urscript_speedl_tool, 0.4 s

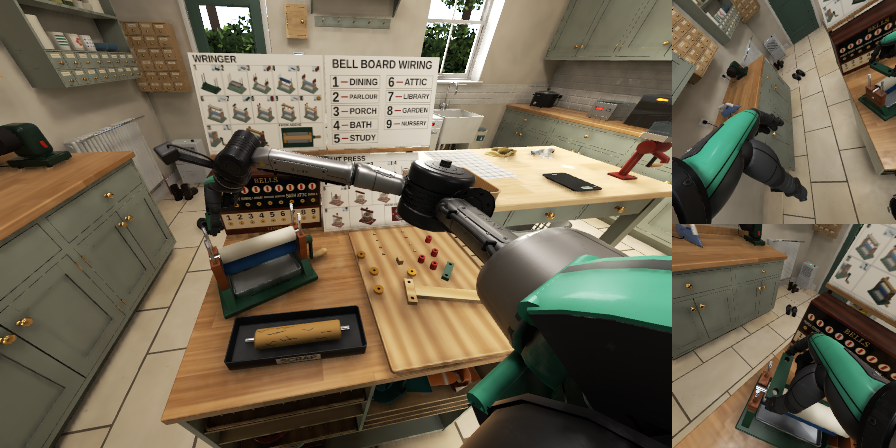R -288 309 431, -31 93 -18, -51 -1 86, 50, tips 15 4 125, 14 94 127, 6 45 63, -10 43 56, -22 42 51. L -494 69 101, 0 100 0, 49 0 -87, 96, tips 15 12 123, 21 -106 124, 4 -106 125, -13 -107 122, -28 -104 102. Base. Head -29 35. Camera 574, 1 59 81, 100 -1 0

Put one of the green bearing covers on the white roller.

speedl(in_tool([0.037, -0.001, 0.014, 0.10, -0.01, 0.04]), a=5) # right
rq_move(162) # right
set_thumb([0.000, 0.000, 0.000]) # right
set_index([0.000, 0.000, 0.000]) # right
set_middle([0.000, 0.000, 0.000]) # right
set_ring([0.000, 0.000, 0.000]) # right
set_little([0.000, 0.000, 0.000]) # right
speedl(in_tool([0.000, 0.000, 0.000, 0.00, 0.00, 0.00]), a=5) # left
rq_move(0) # left
set_thumb([0.000, 0.000, 0.000]) # left
set_index([0.000, 0.000, 0.000]) # left
set_middle([0.000, 0.000, 0.000]) # left
set_ring([0.000, 0.000, 0.000]) # left
set_little([0.000, 0.000, 0.000]) # left
set_base([0.000, 0.000, 0.000])
set_head([0.00, 0.00])
